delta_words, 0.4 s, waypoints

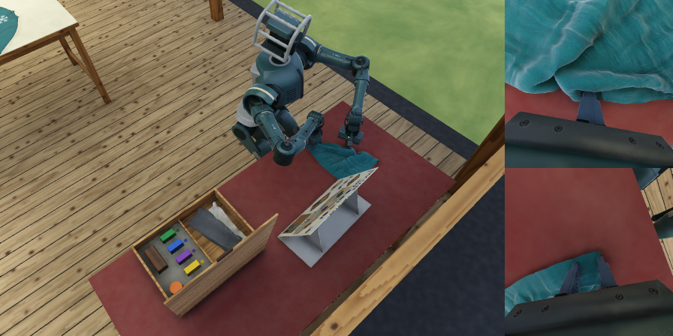R 252 1472 1144, 1 100 0, -32 0 95, 29. L 432 1472 1129, 0 100 -1, -88 0 48, 0. Base. Camera 1485, -3 82 57, 100 3 0

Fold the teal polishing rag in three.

R right 1 down 2 near 3 tipaway 0 close 10 L down 4 tipaway 0 open 1 B500500500
